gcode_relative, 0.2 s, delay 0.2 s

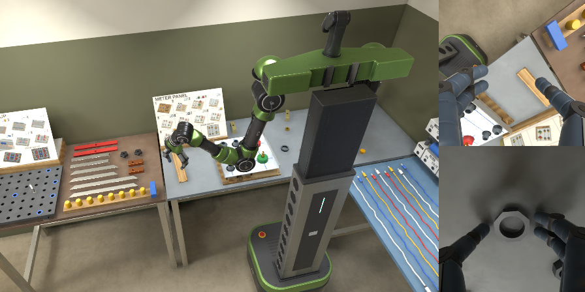R 589 -486 19, 0 0 -100, -59 -81 0, 60, tips 0 -39 146, 12 37 147, -12 38 146. L 151 634 262, 0 0 -100, 67 74 0, 64, tips 0 41 145, 12 -40 146, -12 -40 146. Base. Camera -1006 660 1423, 72 -15 -68, -22 -98 -2

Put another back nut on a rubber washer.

T1 G91 G1 X0.0 Y0.0 Z0.0 A0.0 B0.0 C0.0 S54.7
T1 M100 (thumb) 0.0 3.9 -0.1
T1 M100 (index) 0.0 -4.8 0.0
T1 M100 (middle) 0.0 -4.3 0.0
T2 G91 G1 X0.0 Y0.0 Z0.0 A0.0 B0.0 C0.0 S64.0
